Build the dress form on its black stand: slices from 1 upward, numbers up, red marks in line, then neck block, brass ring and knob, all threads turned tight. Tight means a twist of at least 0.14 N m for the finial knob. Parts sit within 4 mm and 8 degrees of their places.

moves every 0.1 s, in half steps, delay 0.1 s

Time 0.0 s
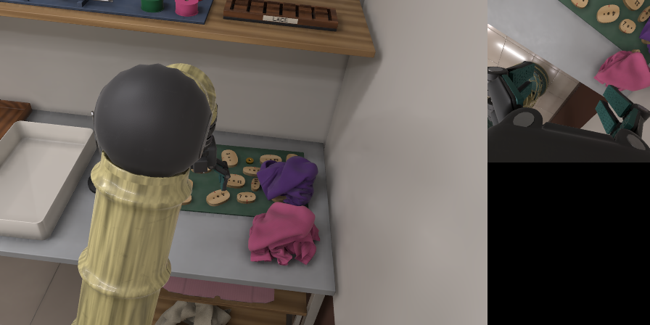C542 R488690436500600500598500521112e485566336

hold
B504500495
B515500484
B529499468
R502504504 B542498454
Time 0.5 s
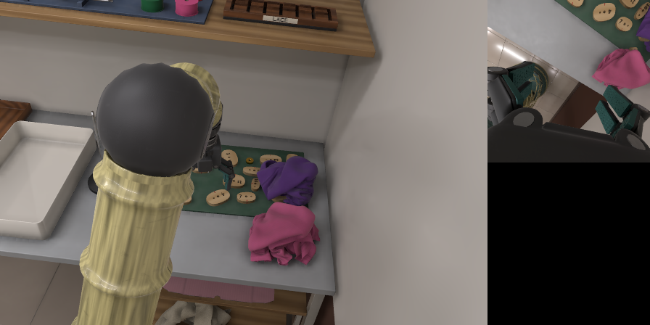C542 R493690437500600500598500517112e486566338

B551498445
B556497440
R500498498 B557497437
R502500500 B554497442
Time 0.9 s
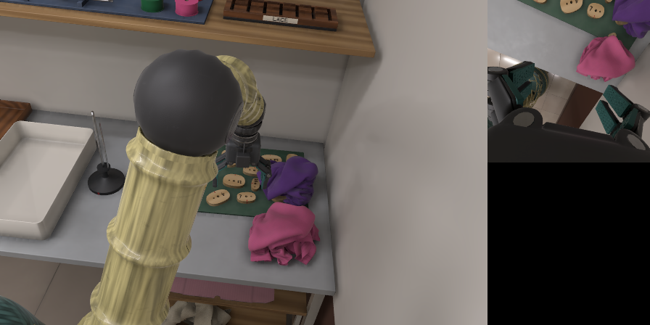C542 R518690443500600500600500500112e494566345

B549498448
B538498461
B524499474
R494496495
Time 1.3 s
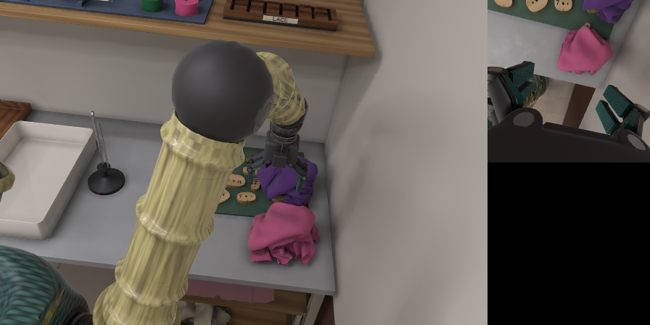C542 R540691445499600499599500486112e502566352

R492496497
R494496499
hold
hold
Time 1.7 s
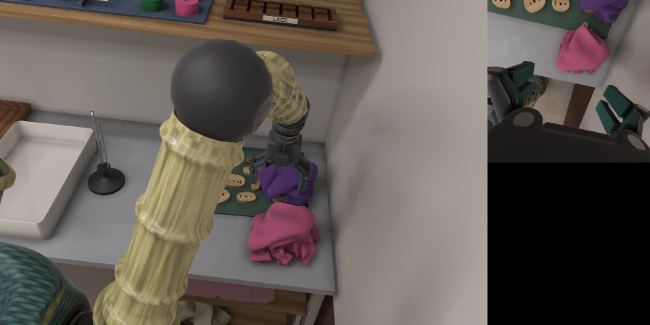C542 R540690445500600500599500485112e502566353

hold
hold
hold
hold
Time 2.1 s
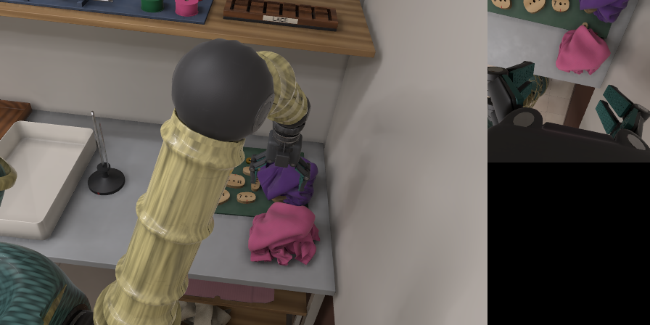C542 R540690445500600500599500485112e502566353

R501502506
R503504512498500500500
R507514531494498501500
R512524552492498501500
